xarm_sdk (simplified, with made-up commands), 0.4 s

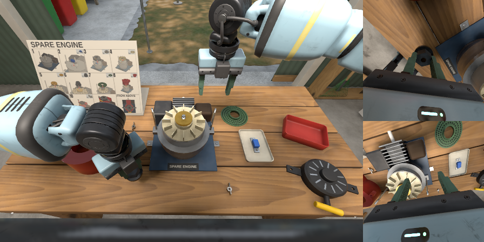R 553 -100 222, 0 -1 -100, -1 -100 1, 71. L 350 145 100, 0 0 -100, 66 -75 0, 34. Base. Head 0 52. Camera 181 0 543, 62 0 -79, 0 -100 0
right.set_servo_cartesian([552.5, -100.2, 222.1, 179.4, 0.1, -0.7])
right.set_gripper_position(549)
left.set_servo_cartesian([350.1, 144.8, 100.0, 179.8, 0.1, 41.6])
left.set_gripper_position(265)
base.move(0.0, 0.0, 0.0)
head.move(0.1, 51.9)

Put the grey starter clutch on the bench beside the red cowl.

right.set_servo_cartesian([498.7, -14.8, 220.9, 179.6, 0.3, -0.7])
left.set_servo_cartesian([326.9, 169.1, 36.4, 179.8, 0.2, 44.4])
left.set_gripper_position(172)
base.move(-0.1, 0.2, 0.0)
